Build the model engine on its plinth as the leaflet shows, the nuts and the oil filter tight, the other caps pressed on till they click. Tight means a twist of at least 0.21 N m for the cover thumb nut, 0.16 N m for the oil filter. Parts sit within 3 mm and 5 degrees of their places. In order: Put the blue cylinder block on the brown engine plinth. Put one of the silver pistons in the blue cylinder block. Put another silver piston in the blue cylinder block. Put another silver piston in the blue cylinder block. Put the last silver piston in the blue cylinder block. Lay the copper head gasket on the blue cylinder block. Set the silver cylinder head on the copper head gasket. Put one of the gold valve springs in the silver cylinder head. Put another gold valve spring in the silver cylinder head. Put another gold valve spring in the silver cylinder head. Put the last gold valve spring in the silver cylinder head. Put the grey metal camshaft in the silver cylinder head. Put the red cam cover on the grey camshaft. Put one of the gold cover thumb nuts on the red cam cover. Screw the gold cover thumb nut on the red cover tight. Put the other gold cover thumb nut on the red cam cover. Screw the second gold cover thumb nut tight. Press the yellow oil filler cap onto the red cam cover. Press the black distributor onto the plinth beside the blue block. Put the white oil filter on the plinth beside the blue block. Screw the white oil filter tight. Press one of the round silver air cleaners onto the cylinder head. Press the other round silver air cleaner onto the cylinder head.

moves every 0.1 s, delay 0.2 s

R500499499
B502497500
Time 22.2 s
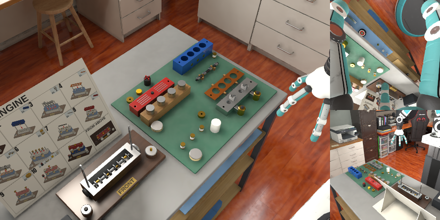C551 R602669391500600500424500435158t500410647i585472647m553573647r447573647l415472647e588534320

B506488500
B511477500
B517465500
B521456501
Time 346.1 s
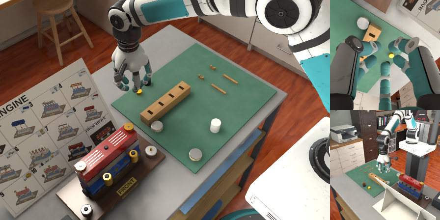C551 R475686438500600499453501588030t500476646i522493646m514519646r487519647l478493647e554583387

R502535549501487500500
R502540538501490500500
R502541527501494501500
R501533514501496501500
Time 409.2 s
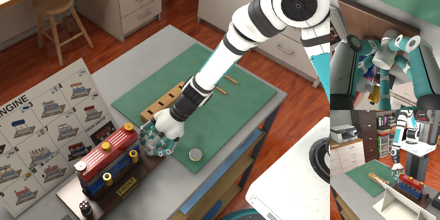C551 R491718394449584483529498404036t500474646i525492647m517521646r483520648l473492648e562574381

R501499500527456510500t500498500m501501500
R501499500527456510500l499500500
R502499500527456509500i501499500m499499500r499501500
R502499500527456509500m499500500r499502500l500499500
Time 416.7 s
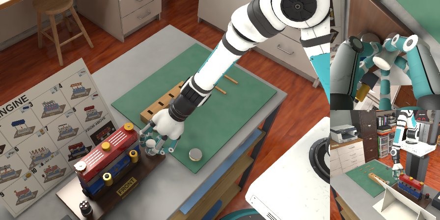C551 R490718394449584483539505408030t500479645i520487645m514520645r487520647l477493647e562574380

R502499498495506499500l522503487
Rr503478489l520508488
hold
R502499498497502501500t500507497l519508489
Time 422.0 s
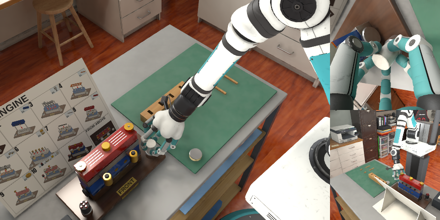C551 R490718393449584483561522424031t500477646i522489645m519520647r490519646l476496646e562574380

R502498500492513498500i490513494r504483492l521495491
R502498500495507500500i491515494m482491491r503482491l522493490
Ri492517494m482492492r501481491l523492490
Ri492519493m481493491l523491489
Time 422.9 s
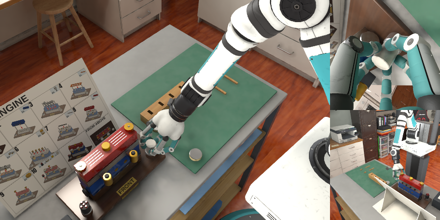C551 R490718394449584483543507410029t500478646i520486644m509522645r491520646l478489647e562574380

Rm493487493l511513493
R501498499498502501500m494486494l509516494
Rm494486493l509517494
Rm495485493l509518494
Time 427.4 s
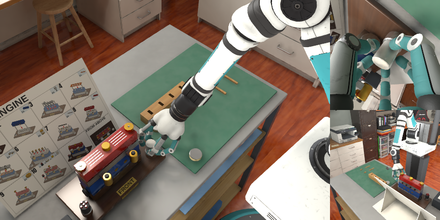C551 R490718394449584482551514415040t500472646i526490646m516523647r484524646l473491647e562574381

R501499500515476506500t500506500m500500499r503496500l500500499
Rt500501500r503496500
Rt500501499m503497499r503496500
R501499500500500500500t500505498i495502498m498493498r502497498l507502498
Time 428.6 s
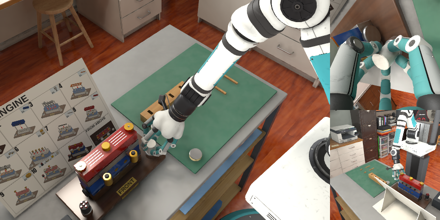C551 R490718393449584483565525428031t500477647i521489645m518520646r490519646l476495647e562574380

R502498500490517497500i490511493m480490490r505483491l521498490
R502498500493511499500i491514494m483490491r504482491l521495490
Ri492516494m484491492r502481491l522494490
Rt500514493i491518493m492489494l522493490
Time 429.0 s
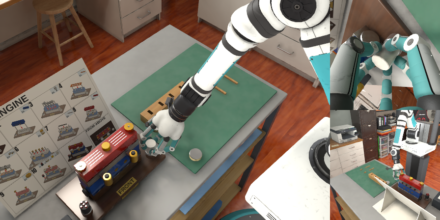C551 R490718393449584483551514415029t500478647i520486644m509522644r491520646l476496646e562574380

Ri492519493r501480491l522492490
R502498501498503500500
R502498501493510499500i492520493m493489495r500479491l522492490
R502499501489517497500r499479491
R502499500491514498500m492488494r499478490l520499490
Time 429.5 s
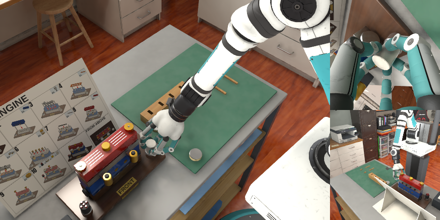C551 R490718394449584483547511412029t500478646i520487644m510522645r491520646l478490647e562574380

Rl515510491
Rm493487493r500476489l509516494
Ri492517494l508517494
R501498499498503500500t500512494m494486493l508518494
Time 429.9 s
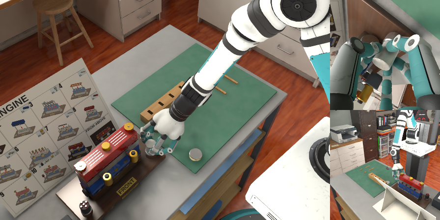C551 R491718394449584483536503407029t500479646i520489644m510521645r490522646l484483645e562574381

R501498498493510499500l508519493
R501498498489517497500m494485493l508520493
R501498498491513498500
Rt501510495i494518494l510519492
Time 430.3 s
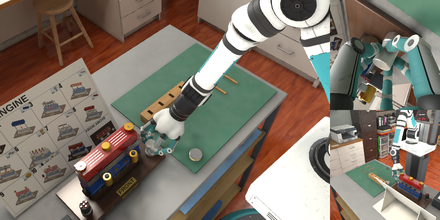C551 R491718394449584483524495403029t500480646i519488644m512521646r492524646l481486646e562574381

hold
hold
R500498497493510499500t501509495m491486492l510520491
R500498497488518497500
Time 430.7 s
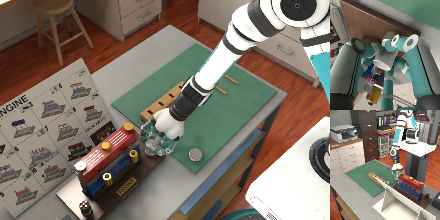C551 R491718394449584483520493402030t500481646i519488644m513520646r493524646l481487646e562574381

R500498497491514498500
Rt501508496i496520495m488488492
hold
Rt501508496m486490492l513515491
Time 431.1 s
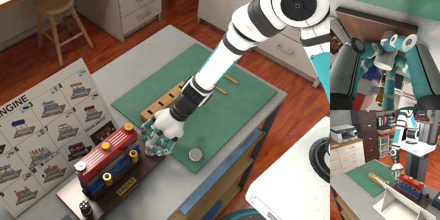C551 R491719394449584484503483402030t500481645i517486644m515519646r496526646l478491646e562574381

R501499500500500500500t501508496i497520495
Rt501508496m486490492
Rt501507496m486489491l514515491
Rt501508496i497509497m486490492
Rt502508496i496503498m486491492l515516490
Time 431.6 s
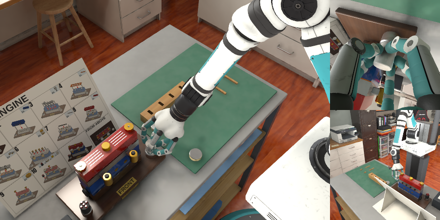C551 R491719394449585484503484401029t500481645i520499643m513519645r495526646l476491647e562574380

R501499500500500500500t502508496i496501499
Rt502508496m486492492l516516490
Rt502508496i496500499m486492492
Rt502508496
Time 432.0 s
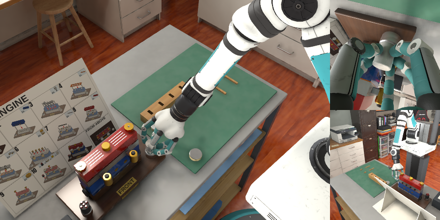C551 R492719394450585484503484401029t500481645i519499643m511519645r494525646l476491647e562574380

R501499500500500500500t502508496
Rt502508496i497499499l517517489
Rt502508496m487492493
Rt502508496
Rt501507497m491492495r502477490l515514491
Rt501503499i499500500m495497498r499490497l507506497
Rt500499500i501500500m500500499r499500500l500500501
Rm500501500r499500500l499500500
R501499500t500499500r499500500
Rt500499500i501499500m500501500l499500499
Rt500497500i503499501m501502500r498501500l498500500
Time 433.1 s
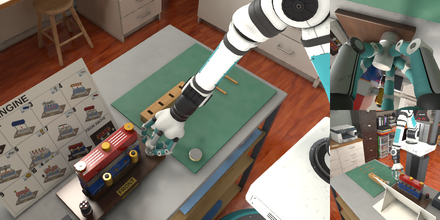C551 R492719394450585485503484401033t500479646i520498643m513521646r494528647l474490647e562574380

Rt500496499i504498500m502503499r496502499l497499499
Rt500497499
Rt500499500i501499500m500501500l499500500
R502499500500499501500t500499501m500500501r499499501l501501501
R500498499506487504500t500497501i501498502m501499501r497496501l501501500
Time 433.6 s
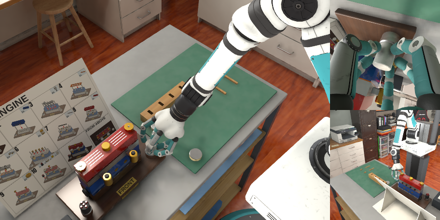C551 R492719395450585484503484401039t500476645i524497643m514523645r490530646l471489647e562574380

R498498497515471507500t500497501i502496503m502499501r495495501
R498498497522461509500t500497501i503496503m502500501r495495500
R500498499525459509500t500499501i503496502m501500501r497495500l501501500
R501498500525459509500t500504501m498497501r501494500l505502500
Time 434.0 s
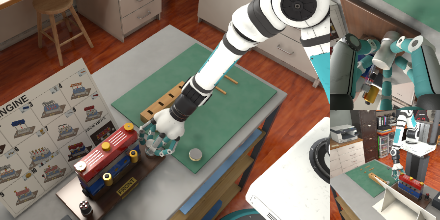C551 R491718394449584482539504408040t500473646i526494646m516523646r485525647l472490647e562574381

R501499500525460509500t500505500m497496500l505502500
R501499500517473506500t500506500m499497500r503495500l506502500
R501499500507489503500t500501499m501498499r504495499l500501499
Rt500506497i494502498m498491496r504495497l507503496
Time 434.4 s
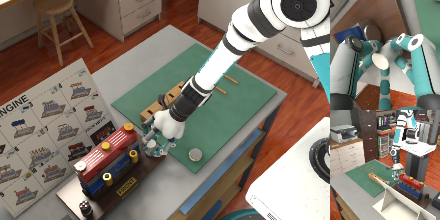C551 R491718394449584483577536448034t500476648i527491647m513524648r486519647l475491648e562574381

Rt500511495i487504495m493484493r507490494l514505493
Rt500515493i482506491m490480490r511486490l519507490
R501499501496506499500i486505493
R501499500492512498500l518506491
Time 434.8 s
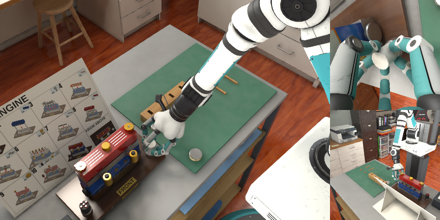C551 R491718393449584483577536448032t500476647i522492645m513523647r487517646l476492647e562574381

R501498500490516497500t500514493i488505494l518504491
R501498501490517497500i488507494m487483490r508486492
R501499501490517498500i489509494m485485490r506485492l519500491
R501499501489517498500i490511494m483486490l520497491
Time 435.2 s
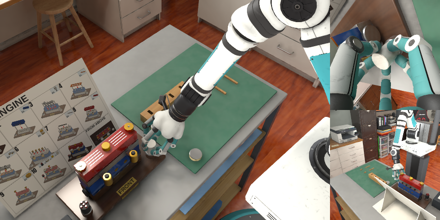C551 R490718393449585483565524428031t500477647i521489645m518520647r491519646l476497646e562574380

R501498501492513499500i490513493m481488490r503483492l521494491
R501498501496506500500i492516493m480489490l522493490
Rm480490490r501481491l522492490
Ri493517494
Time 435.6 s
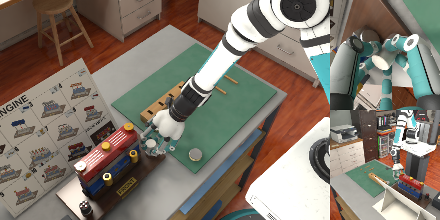C551 R490718394449584483555516418030t500477646i520488644m517518646r491520646l475496647e562574381

Ri493518494m481490490r500480491l523492489
R501498500494509499500
R501498500489518497500i493518494m481491491r500480491
R501498500490515498500
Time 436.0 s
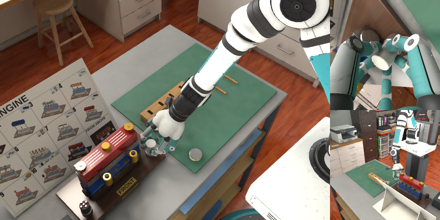C551 R490718394449584483552514415029t500477646i520488644m515519646r490519646l476494647e562574381

R502498500495507500500m489488493r500479491l519502490
Rm492486493r499477490l513511492
Rm493485493r500477490l508516495
R501498499498502500500m494484492l508517494
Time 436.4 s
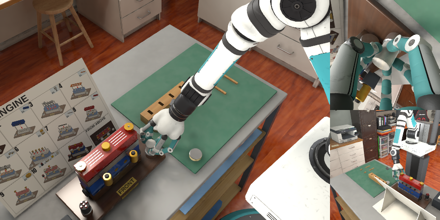C551 R491718394449584483541506409029t500479646i521490644m509522646r490521646l484482644e562574381

R501498499494509499500r500477489l508519494
R501498499490517498500m494483492l508520494
R501498498491515498500m494483492l508520493
hold
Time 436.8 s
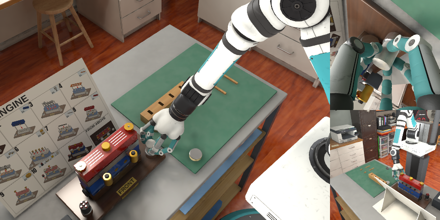C551 R491718394449584483530499404030t500480645i521489644m510521646r491523647l482485646e562574381

Rt501509495l511519491
hold
R500498498498501500500t501509495m493483491r498474489l510520491
R500498498494508499500
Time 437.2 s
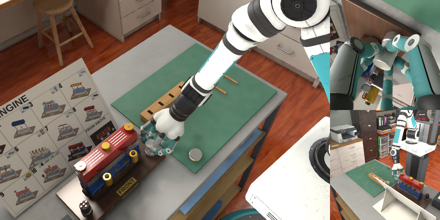C551 R491718394449584483524495403029t500480645i520489644m512521646r492524646l481487646e562574381

R501498498489517498500t501508496l510522491
R501498498490515498500
R500498497
Rt501507496m489485491l512517491
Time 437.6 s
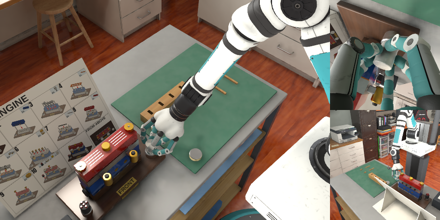C551 R491718394449584483507485401030t500481645i519486644m515519646r494525646l478491646e562574381

hold
R501499500500500500500
Rt501507497m487486491
hold
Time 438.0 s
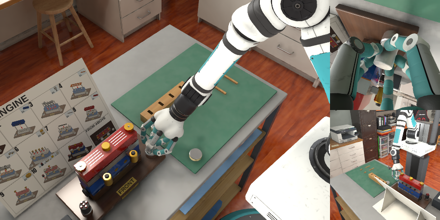C551 R491718394449585484507485401030t500481645i519486644m514519646r493525647l478491646e562574380

hold
R501499500500500500500t501507497m487486491l513516491
Rt501507497
Rt501506497m487486491
Rt501506497
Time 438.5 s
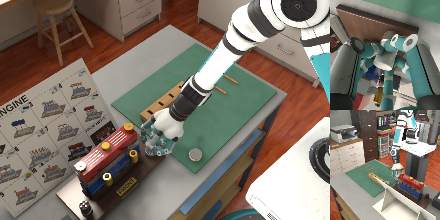C551 R491718394450585484508486401030t500481645i519487644m514520646r492525647l478491646e562574380

Rt501506497
R501499500500500500500t501506497i495519495m487486491
Rt501506497
Rt501506497
Rt501506497m487486490r499472488
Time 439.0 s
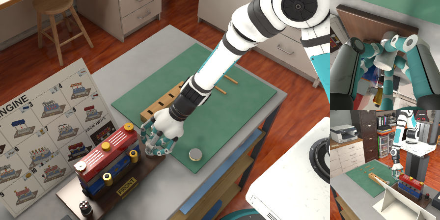C551 R491718395450585484509487401031t500481645i518487644m513521647r492526647l478491646e562574380

Rt501504498i496510496m491491494r501481493l510507494
Rt500501500i499503500m498498499r500495499l502502499
Rt500499500i501500500m501500500r499500500l499500500
Ri501500500r499500500
Rt500499500i501500500m500501500r499500500
Rt500499500i502500500l499500500
Rt500496500i504499501m501503500r497502500l496500500
Ri504499500m502503499r497503499
Ri502499500
Rt500497501i502502501m501500500r497498500l499500500
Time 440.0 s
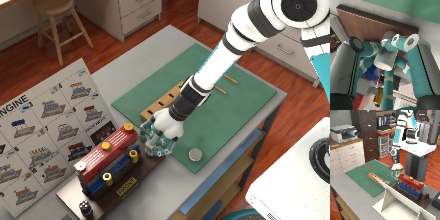C551 R491719395450585484508486401039t500476645i522486645m516524647r489529647l474490647e562574380

R502499499501497502500t500496501i503503501r496496500
R501498498507484505500i503504502r496495500l500501500
R500498498515472507500i503503501m500499500
R500498498522464508500t500499500r499498500
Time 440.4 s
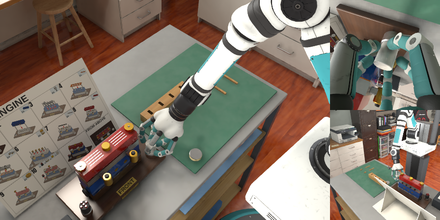C551 R491718394449584483518491402042t500472646i525489646m517524647r485526647l473490647e562574381

R501499498526459509500r499498500
R501499499526457510500i501500500
R502499500525459509500
R502499500516474506500
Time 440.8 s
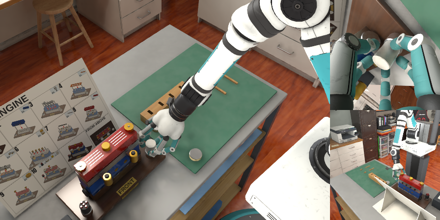C551 R490718393449584483563523425042t500472646i527491646m517524646r483524647l473491647e562574381

R501499500503494501500
R501499500497504499500
hold
hold
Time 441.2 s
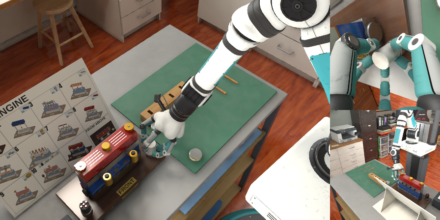C551 R490718394449584482578537450041t500472646i527491646m517524646r483523647l473491647e562574381

R502499500500501500500t500501500i499501500m499498500r501498500l502501500
Rt500505500i495502500m497496500r504495500l505502500
Rt500508500i492503500m495493500r505493500l508503500
Rt500505500i495501500m501500500r503496500l500500499
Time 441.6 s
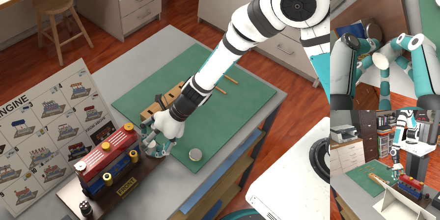C551 R491718394449584483577537448040t500472646i527491646m516523647r483523647l473491647e562574381

Rt500499500i499500500m501500499l499500499
Rt500507496i491503495m493490494r506491494l512504494
Rt500514493i483506490m487482490r512484489l522507490
Rt500518490i477508486m484478486r515480485l527508485
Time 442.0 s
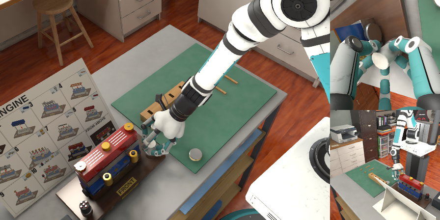C551 R491718394449584483577537448033t500475647i523492647m516522646r486519647l475492647e562574381

Rm484479487r514481486l526508486
Rt500517491
R501498500499501501500i479507488
R501498500496506500500l525507486
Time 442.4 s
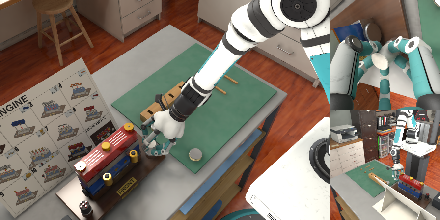C551 R491718394449584483578536449031t500476646i521493646m515521646r487517646l476493647e562574380

R501499500493511499500
R501499500492513499500
R501499500492513499500i479510487m481482486r512481487l526504486
R501499500495508500500i480512487m479483487r511480487l527502486
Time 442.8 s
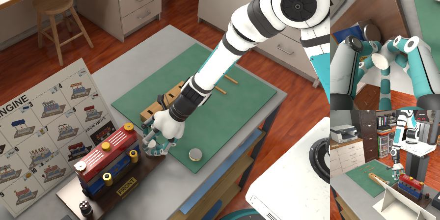C551 R491718393449585483571530437031t500476646i521490646m518519646r489518646l476495647e562574380

hold
Rt500517491i481515487m476486487r508479487l527499486
Ri481516487l528498485
R501498500498503501500
R501498500494508500500i481517487m475487486r507478487l528496485
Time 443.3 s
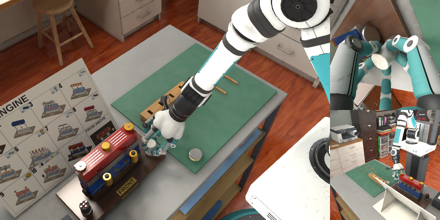C551 R491718393449585483568527431031t500476646i520489646m519518646r490519646l475496647e562574380

R501499501492511499500
R501499501494508500500i482519487m473488486r506477487l529494485
Ri483521487m473489487r505476487l530492485
hold
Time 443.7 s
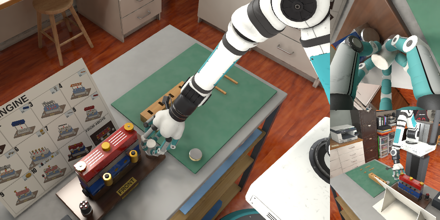C551 R491718394449585483561521424030t500477646i519488645m518517646r490520646l475496647e562574381

R500498500498502501500i485522487m473490487r505475486l530494484
Ri485523487m476488487r504474486
hold
Rt500512494i486513491m483490492r504481491l523497489
